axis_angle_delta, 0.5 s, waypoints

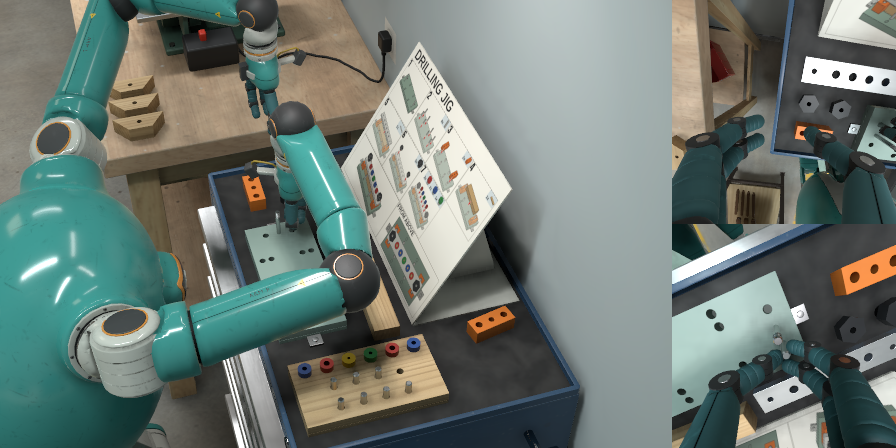R 412 67 53, 1 11 -99, 43 90 10, 0, tips 0 -9 145, 12 11 146, -12 5 145. L 434 269 127, 1 0 -100, 0 -100 0, 43, tips 0 31 145, 12 -29 147, -12 -29 147. Base. Camera 9 -1226 1313, 25 68 -69, 93 -36 -2

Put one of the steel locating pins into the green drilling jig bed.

right position: 0.0 0.0 -1.2; gripper: 0.0; thumb: 0.0 0.4 -0.1; index: 0.0 -0.6 -0.3; middle: 0.0 0.1 0.0
left position: 0.0 0.0 0.0; gripper: 4.3; thumb: 0.0 0.1 0.0; index: 0.0 0.0 0.0; middle: 0.0 0.0 0.0
base: 0.0 0.0 0.0
